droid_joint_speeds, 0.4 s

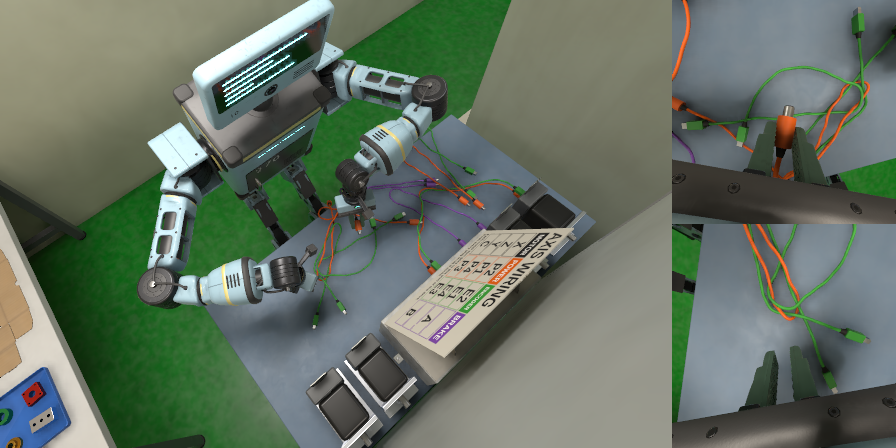R joints 104 49 -84 111 96 -84 -55, 443 -183 124, -11 21 -97, 90 44 0, 15. L joints 123 27 -100 120 83 -75 67, 421 49 157, 20 -10 -97, -46 -89 0, 19. Torso joints 440. Base. Camera 805 -272 1198, -37 23 -90, 64 76 -7

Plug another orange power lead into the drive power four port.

[0.01, -0.77, -0.06, -0.58, -0.02, 0.00, -0.18, 0.86, 0.07, 0.36, -0.02, 0.27, 0.36, -0.22, 0.33, 1.00, -0.001, 0.000, 0.000, 0.000]
